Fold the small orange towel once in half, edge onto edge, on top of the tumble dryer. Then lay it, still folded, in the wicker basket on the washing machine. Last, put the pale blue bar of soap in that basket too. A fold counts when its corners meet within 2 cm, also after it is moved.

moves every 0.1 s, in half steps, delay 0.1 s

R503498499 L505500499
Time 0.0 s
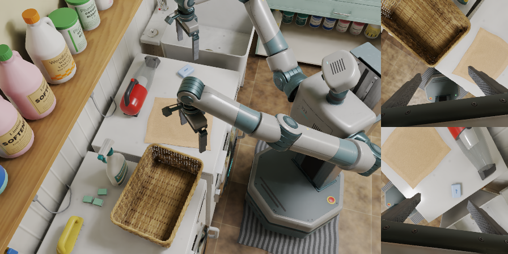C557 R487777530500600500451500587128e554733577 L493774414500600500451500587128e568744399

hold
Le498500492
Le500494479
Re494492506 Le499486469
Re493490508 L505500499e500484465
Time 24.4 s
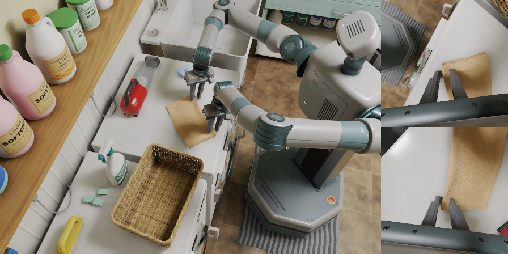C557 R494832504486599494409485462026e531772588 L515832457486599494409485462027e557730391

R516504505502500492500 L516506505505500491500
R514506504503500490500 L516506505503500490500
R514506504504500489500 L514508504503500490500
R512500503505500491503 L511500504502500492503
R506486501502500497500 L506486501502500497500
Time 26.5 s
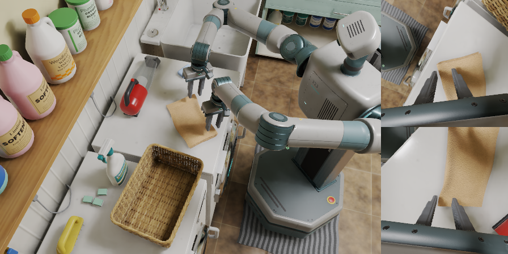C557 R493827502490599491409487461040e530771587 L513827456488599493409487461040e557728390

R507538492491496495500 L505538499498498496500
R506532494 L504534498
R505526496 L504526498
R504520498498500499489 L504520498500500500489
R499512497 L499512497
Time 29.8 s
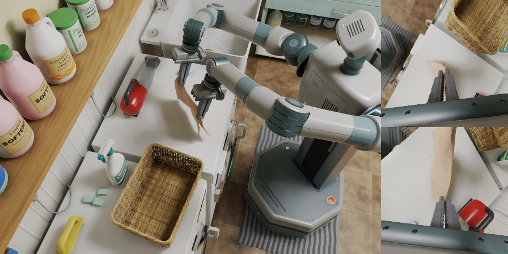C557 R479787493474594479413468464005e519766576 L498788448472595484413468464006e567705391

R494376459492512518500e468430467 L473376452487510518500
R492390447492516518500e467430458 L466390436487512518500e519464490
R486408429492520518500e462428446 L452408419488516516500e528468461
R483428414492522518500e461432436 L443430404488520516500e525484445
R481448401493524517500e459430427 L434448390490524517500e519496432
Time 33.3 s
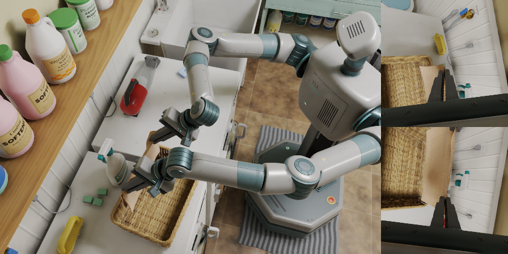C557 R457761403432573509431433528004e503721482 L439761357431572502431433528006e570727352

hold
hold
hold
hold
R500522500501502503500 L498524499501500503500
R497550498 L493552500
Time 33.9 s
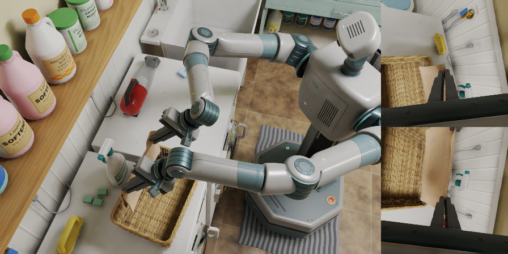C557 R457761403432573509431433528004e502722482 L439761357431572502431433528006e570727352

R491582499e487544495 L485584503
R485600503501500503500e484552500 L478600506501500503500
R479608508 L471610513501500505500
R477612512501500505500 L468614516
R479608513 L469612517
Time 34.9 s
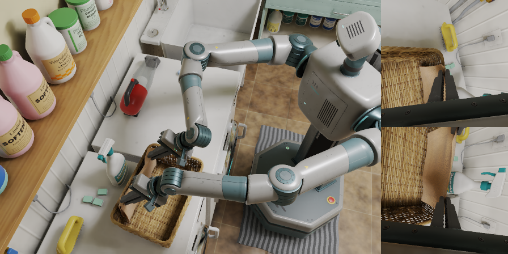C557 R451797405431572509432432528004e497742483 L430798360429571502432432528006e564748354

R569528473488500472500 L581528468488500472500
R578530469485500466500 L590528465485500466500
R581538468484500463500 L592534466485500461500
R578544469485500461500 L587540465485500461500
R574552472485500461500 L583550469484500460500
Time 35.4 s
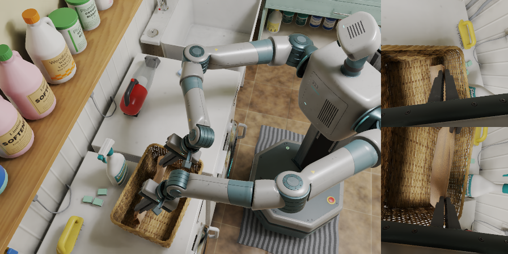C557 R465804399447585502420449533004e497746482 L446805353445583496421449533006e568744348

R571560474485500461500 L577558471484500460500
R565566476484500463500 L570564476484500460500
R556570479484500463500 L561568478484500463500
R547570483487500467500 L550566485487500467500
R537566489488500472500e498550508 L539562488488500472500
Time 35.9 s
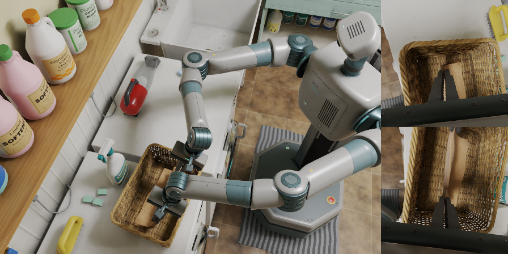C557 R478817394471595493410475537004e496757484 L459818348468594487411475537006e566747352

R527556490490500478500 L528552491488500477500
R519544495490500481500 L522542494490500481500
R514528496 L515526497494500487500
L510512499
hold
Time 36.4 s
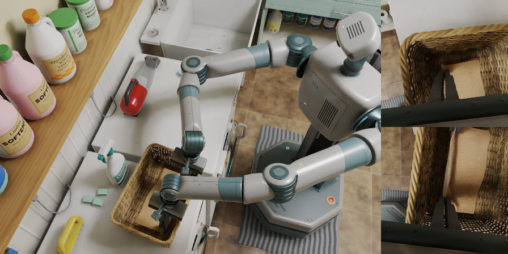C557 R482827392484598487408490538004e495763486 L463827346482597481408490538006e561753360

hold
hold
R502498501501500498500
hold
hold
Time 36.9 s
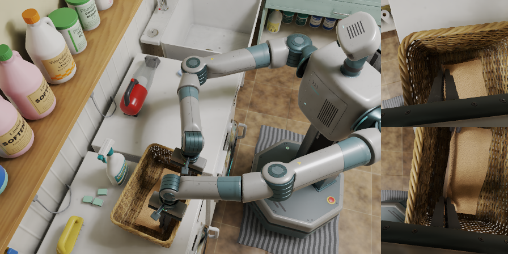C557 R482827392485598487408491538004e496763486 L464828346482597481408491538006e561754361

hold
hold
hold
L507498500
hold
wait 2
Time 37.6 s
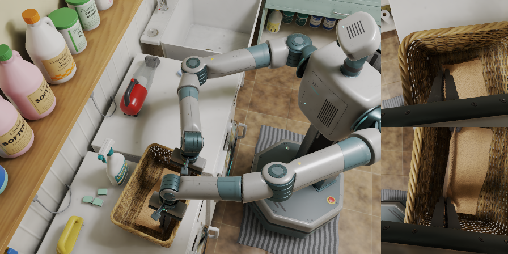C557 R482827392485598487408491538004e496763486 L464828346482597481408491538006e561753360

hold
R508498498499500495500 L510498499495500497500
R514500496497500489500 L515496497491500492500
R517500494495500485500 L519496495487500490500
R517500494496500484500 L519496495484498491500
R519500495496500484500 L521498496483498490500
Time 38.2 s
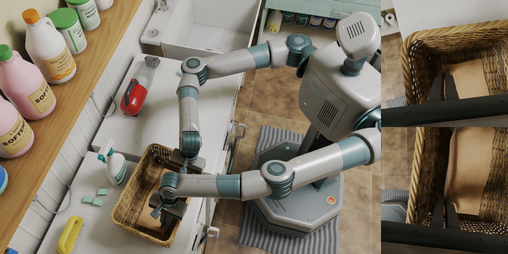C557 R484828391492599485407498538004e496764486 L465828345486596475408497538006e560753363

R517500494496500484500 L521498496484500491500
R515498495 L516498496488500493500
hold
hold
hold
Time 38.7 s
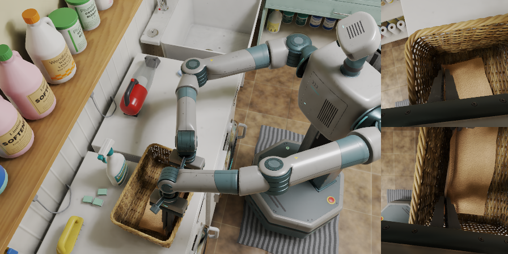C557 R486828390499599483407505538004e496766486 L467828345491594468407504538006e559753365

hold
hold
hold
R503500502 L506500501
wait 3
R504498500500500500510 L506496501500500500510
R503496499500500500514 L507496500500500500513
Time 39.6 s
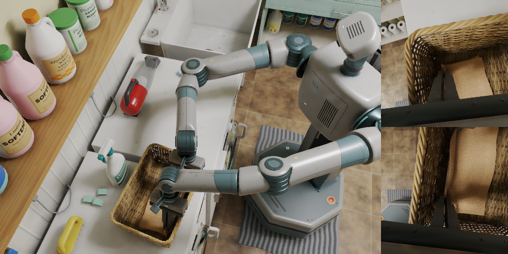C557 R486828390499599483408505538007e496766486 L468828345491594468407504538016e559753365

R503494499 L506494501
R503490499 L504490500
R502472501 L503472502502500501500
R499450502 L501452503
R493418505501500505500 L495422504503500506500
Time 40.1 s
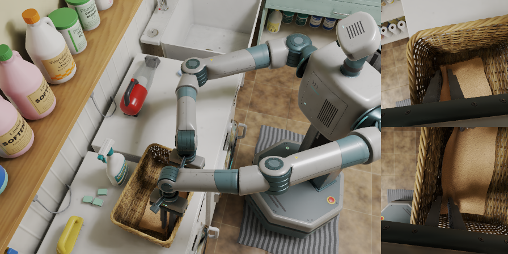C557 R486825390499599483408505538018e495764486 L467825345491595469407503538019e559751365

R487394506506500510500 L492396507504500509500
R487376506507500516500e504420481 L490378506508500514500
R488370505511500518500e509410473 L492370507512500516500
R490376506512500519500 L493376505514500515500
R493392505512500519500 L494392506515502514500
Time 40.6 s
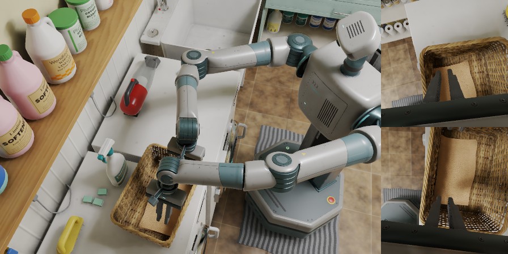C557 R483802392489599488408495538018e496749483 L464802346482595474408493538019e562738362

R496426502 L498426503
R498460503 L502460501506500506500
hold
R502496501502500501500
hold
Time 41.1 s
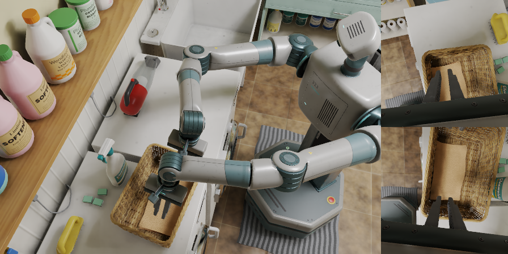C557 R482793392484598492408488537018e498742481 L464793346478595479408488537019e564734360

hold
hold
R503496518500502500503 L522492499
R503496539498504499508 L542486495
R503492571498506499500 L573478489e558456416
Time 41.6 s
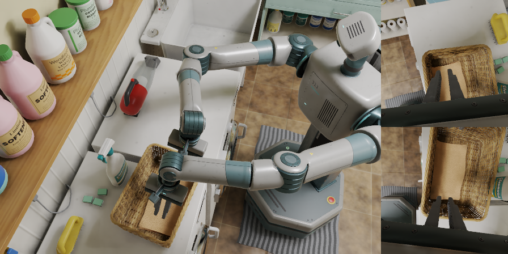C557 R482792394484598492408488538018e497742483 L466792346478595478408488537019e566732356

R504490597498508499513 L599474486
R503488618499510497500 L618472483
R503490629499512497505e489504618 L631476482
R504492636500512496500e494504629 L639482479
R503492641500512496505 L642486479
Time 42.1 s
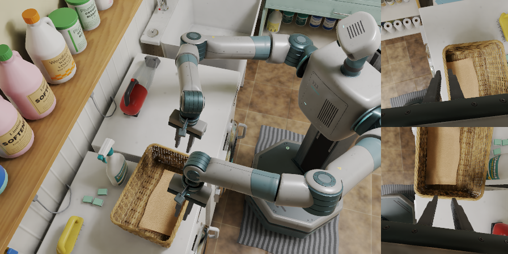C557 R482791417484598492411490544036e494743505 L488787343477595478408487538019e586720334

R503496641500512496500 L643492477
R502498643499512497505 L642496479
R504502644498512496500 L637498480
R504504644499512495506 L628498480e596490443
R503508641499512495500 L607500484
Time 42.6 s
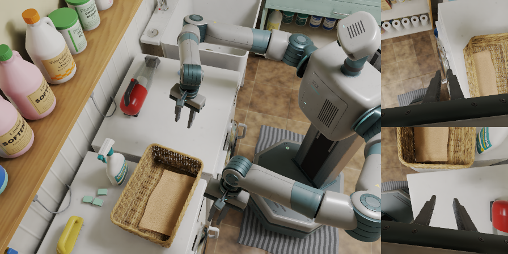C557 R483791446486599491415492552052e497746534 L515786338477595478408487538019e608716318

R503512641500512496505 L583498488
R502516640499512497500e551514627 L552500494
R502520640499512497505
R503524641499512497500
R504526639499512497505
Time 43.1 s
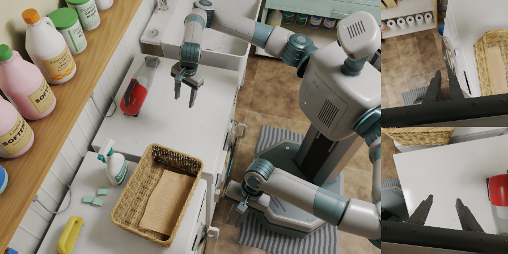C557 R483794475487599491419495559062e508750561 L526786337478595479408487537019e617715314

R504530639499512497500
R504532636499512497505
R504532636499512497500
R504532636499510497505
R505534635499510497500
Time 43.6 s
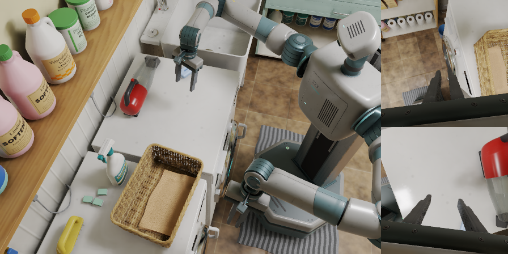C557 R483801503489599491424497565077e526754584 L526786337478595479408488537019e617715314

R504536632499510497504
R504540628498510499500
R503544622498510499504
R504548616
R502552608500506500503
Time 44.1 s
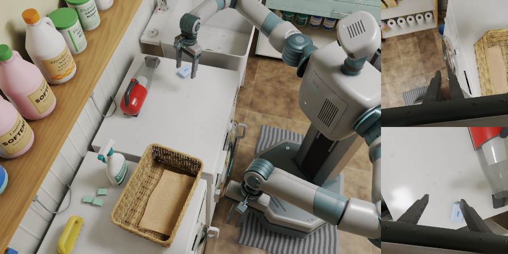C557 R483810529490599490429500570085e546756599 L526786337478595479408488537019e617715314

R504554597500504500500
R502554587e553502528
R504546569500502500500e539504520
R503536550
R503520530
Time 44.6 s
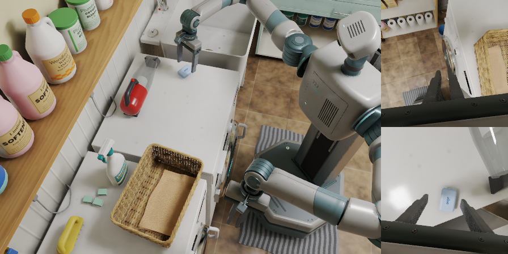C557 R483821546490599490430500571088e557756605 L526786337478595479408488537019e617715314

hold
hold
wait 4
R502496497 L501496498
hold
hold
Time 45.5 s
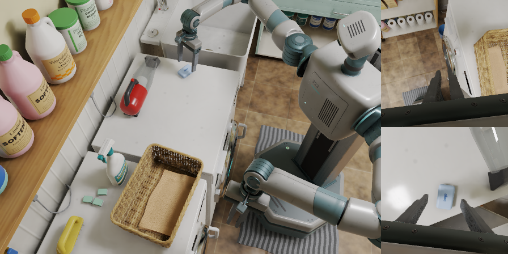C557 R483822547490599490430500572088e558756605 L526786337478595479408488537019e617715314

L501498498
hold
hold
R501512498
R501530498500498500500
R499546497500496500500
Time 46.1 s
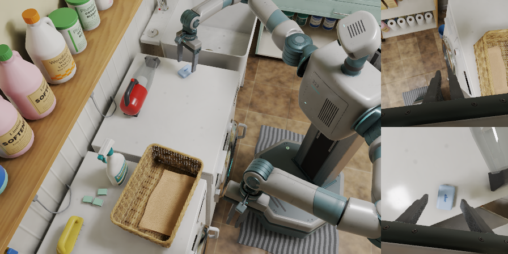C557 R483824547490599490430500571088e558756605 L526786337478595479408488537019e617715314

R499552497500496500495
R499544497500496500500
R502534497
R501520498
R503508499
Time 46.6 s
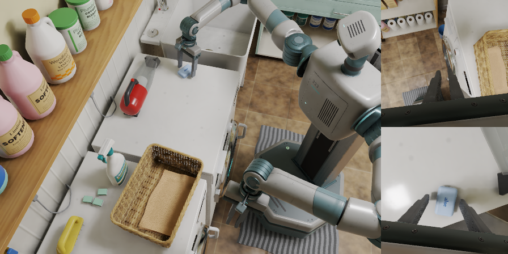C557 R483833547491599490428500570083e557756605 L525786337478595479408488537019e617715314

hold
R503498499502500501460
R503498499502500501460
R503498499500500500460
R503498499500500500460
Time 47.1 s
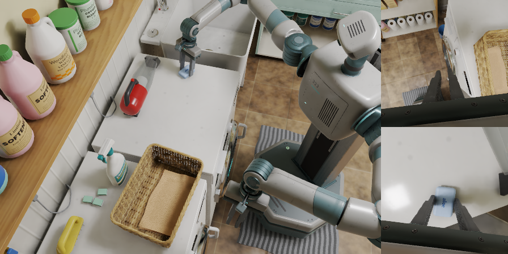C557 R483833547490599490428500570052e557756605 L525786337478595479408488537019e617715314

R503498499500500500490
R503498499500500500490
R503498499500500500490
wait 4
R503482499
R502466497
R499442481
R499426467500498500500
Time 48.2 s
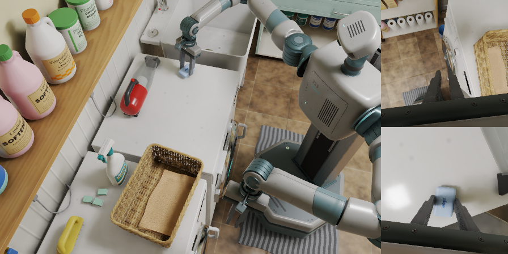C557 R483829546490599490428500570052e556756605 L525786337478595478408488537019e617715314

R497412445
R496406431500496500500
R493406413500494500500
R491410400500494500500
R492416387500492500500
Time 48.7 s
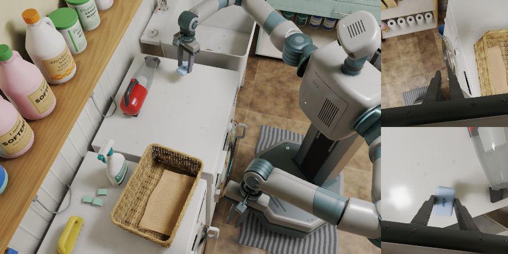C557 R481811532491599490426500568042e546756599 L525786337478595478408488537019e617715314

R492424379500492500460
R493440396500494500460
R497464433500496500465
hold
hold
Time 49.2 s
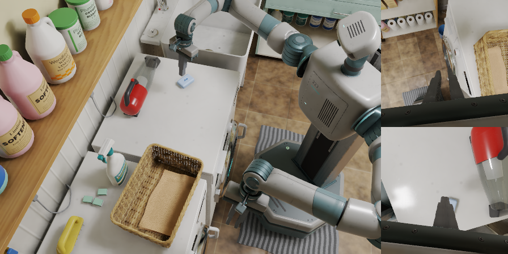C557 R479801514491599490424500565000e532755589 L525786336478595479408488537019e617715314

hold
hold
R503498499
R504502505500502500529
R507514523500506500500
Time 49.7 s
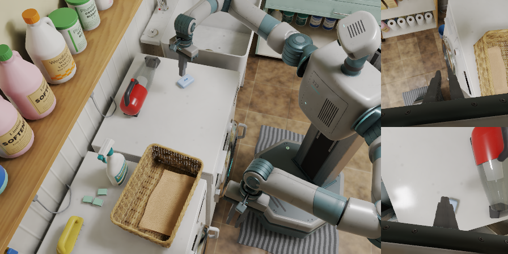C557 R479801514491599489424500565000e532755589 L525786336478595479408488537019e617715314

R511532541500510500540
R514552559500512500540
R516566565500512500540
R514574564499512502521
R513576554499510502500
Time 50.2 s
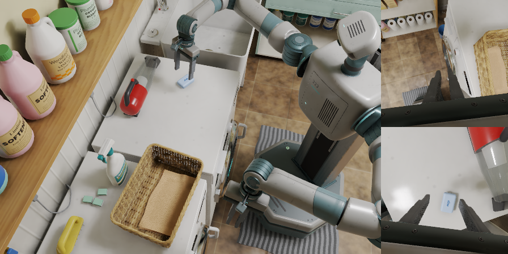C557 R481812525491599490429500570089e542756596 L526786337478595479408488537019e617715314

R511570541502508501500
R509554528
R507532516
R503514506500502500500
hold
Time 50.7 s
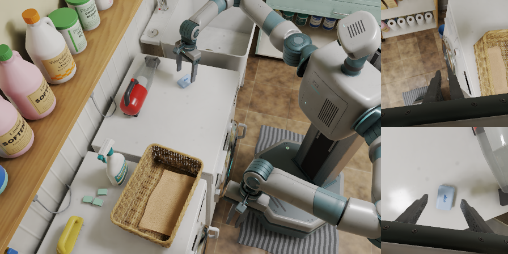C557 R483822531490599491432500573089e547756600 L525786337478595479408488537019e617715314

hold
R503496499
R503498499
R503510499499498502500
R501526498499498502497
R501542498500496500500
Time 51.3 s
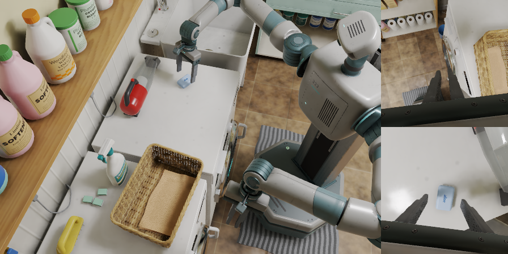C557 R483824531490599490431500573086e547756600 L525786337478595479408488537019e617715314

R499550497500496500497
R502546497
R502536497
R502522497
hold
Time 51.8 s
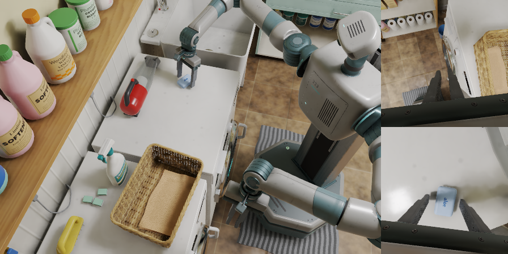C557 R482833530490599490430500572083e546757599 L525786337478595479408488537019e617715314

hold
R503500499500500500460
R503498499500500500460
R503498499500500500460
R503498499500500500490
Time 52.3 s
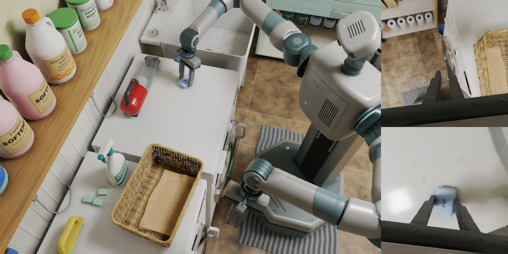C557 R482834530490599490430500572052e546757599 L525786337478595479408488537019e617715314

R503498499500500500490
R503498499500500500490
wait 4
R503482499
R502466497
R500444484
R499428467500498500500
R495414449500496500500
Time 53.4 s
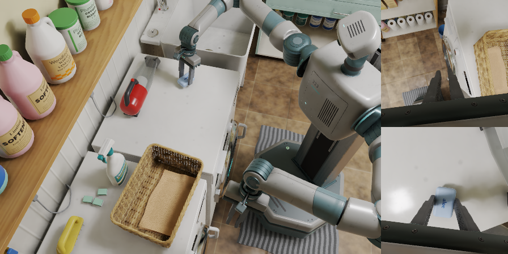C557 R482827528490599490430500571052e545756599 L526786337478595478408488537019e617715314

R494408434500496500500
R493406417502494501500
R494410404500494500500
R492416391500492500500e409492426 Le497502501
R490422383500492500500
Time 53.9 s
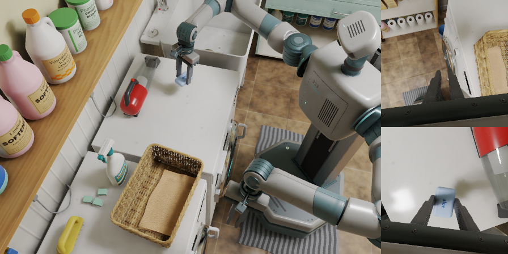C557 R480809511491599490427500569052e531757589 L525786337478595478408488537019e617715314

R489428376499492502500
R489434371499492502500
R489440368500492500500
R490444367500490500500
R488450366500490500500
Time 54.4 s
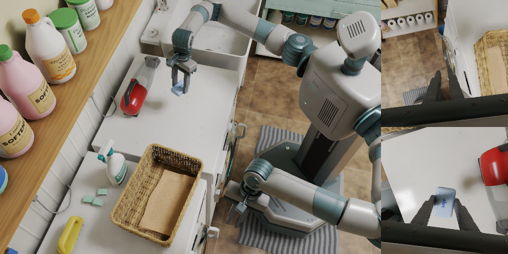C557 R477796486492599490423500564052e513753568 L525786337478595478408488537019e617715314

R489458364499490502500
R490464362499488502500e438474376
R489472359499488502500
R489480359499486502500
R488488358499486502500
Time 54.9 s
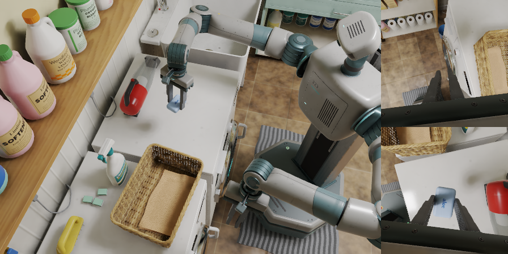C557 R474790457492599489418500558052e500749543 L526786336478595478408488537019e617715314

R488494358499486502500
R489496357499486502500
R489498357499486502500
R489498357499486502500
R488498358499488502500
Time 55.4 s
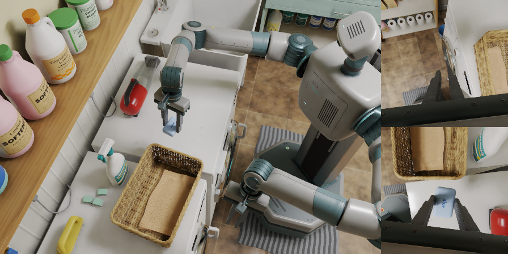C557 R471789428494599488413500549052e494747515 L526786336478595478408488537019e617715314

R488498358499488502500e502486358
R488500358499488502500
R487504360499488502500
R487514367499490502500
R487524379499492502500
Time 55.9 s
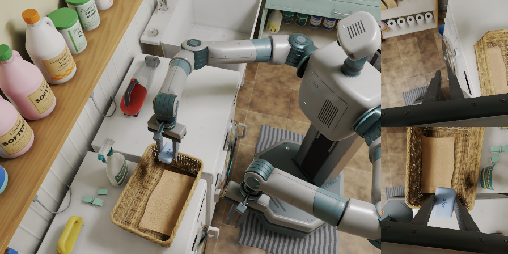C557 R468790399495599488409501542052e496745486 L526786336478595479408488537019e617715314

R489542396499494502500
R491560416498494503500
R494578439
R494592459e512550456
R497602477e506556474
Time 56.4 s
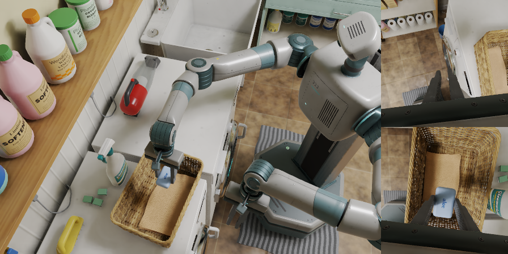C557 R466803382494599488408500538052e501751469 L526786336478595479408487537019e617715314

R497604489e503554488
R500598496498500499500
R501588498
R502576501
R502560501
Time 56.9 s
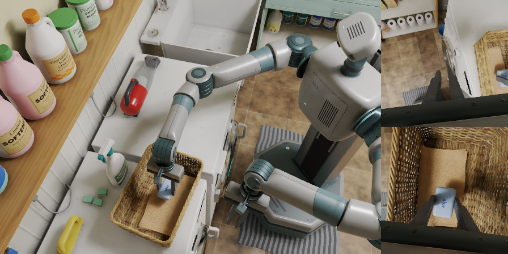C557 R466823380495599487408500538052e501761468 L526786336478595479408487537019e617715314

R502542501
R502528501
hold
hold
hold
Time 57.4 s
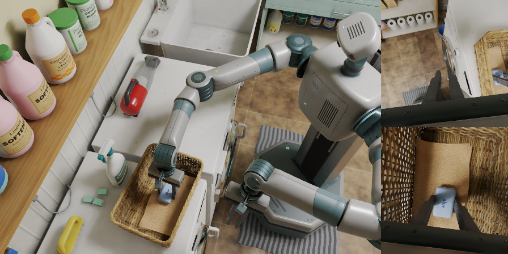C557 R466829380495599487408500538052e501765468 L526786336478595479408487537019e617715314

hold
hold
R500498504
hold
R501500505
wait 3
R501498503500500500515 L501498503500500500514
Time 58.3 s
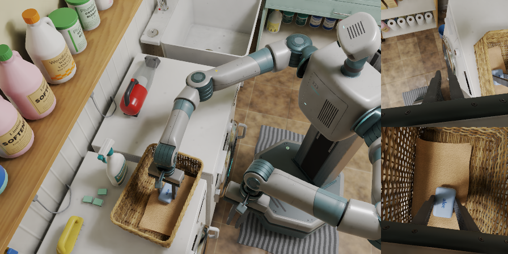C557 R465829380495599487408500538052e501765468 L526786336478595479408487537019e617715314

hold
hold
hold
R502496504500500500506 L503496502500500500512
hold
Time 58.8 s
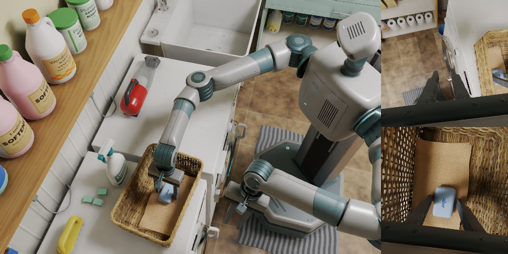C557 R465829380495599487408500538074e501765468 L526786336478595479408487537044e617715314

hold
L501498503
R502486501 L501498503500500500512
R501468503
R502442504500500500505 L501498503500500500512
